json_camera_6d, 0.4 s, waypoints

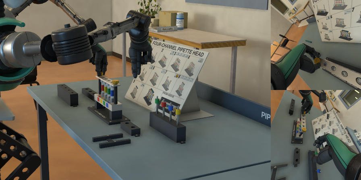R 1 -63 1596, -1 97 25, 8 -25 96, 37, tips 15 20 125, 24 73 126, 6 72 125, -10 40 66, -21 39 59. L -145 -74 1863, 0 97 24, -27 23 -93, 17, tips 16 -30 124, 24 -61 125, 6 -62 125, -10 -40 61, -21 -40 55. Base. Camera 548, 0 -97 -24
{"right": {"position": [0.001, -0.063, 1.596], "rotation": [-0.997, -0.025, 0.072, 0.076, -0.251, 0.965], "gripper": 0.037, "thumb": [0.015, 0.020, 0.125], "index": [0.024, 0.073, 0.126], "middle": [0.006, 0.072, 0.125], "ring": [-0.010, 0.040, 0.066], "little": [-0.021, 0.039, 0.059]}, "left": {"position": [-0.145, -0.074, 1.863], "rotation": [0.962, 0.065, -0.264, -0.272, 0.234, -0.933], "gripper": 0.017, "thumb": [0.016, -0.030, 0.124], "index": [0.024, -0.061, 0.125], "middle": [0.006, -0.062, 0.125], "ring": [-0.010, -0.040, 0.061], "little": [-0.021, -0.040, 0.055]}, "base": [0.000, 0.000, 0.000]}

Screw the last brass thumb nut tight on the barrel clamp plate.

{"right": {"position": [0.001, -0.063, 1.597], "rotation": [-0.997, -0.024, 0.072, 0.076, -0.250, 0.965], "gripper": 0.037, "thumb": [0.015, 0.020, 0.125], "index": [0.024, 0.073, 0.126], "middle": [0.006, 0.072, 0.125], "ring": [-0.010, 0.040, 0.066], "little": [-0.021, 0.039, 0.059]}, "left": {"position": [-0.146, -0.073, 1.864], "rotation": [0.433, 0.221, -0.874, -0.902, 0.103, -0.420], "gripper": 0.002, "thumb": [0.017, -0.060, 0.111], "index": [0.021, -0.048, 0.120], "middle": [0.006, -0.049, 0.119], "ring": [-0.010, -0.041, 0.057], "little": [-0.021, -0.041, 0.052]}, "base": [0.000, 0.000, 0.000]}
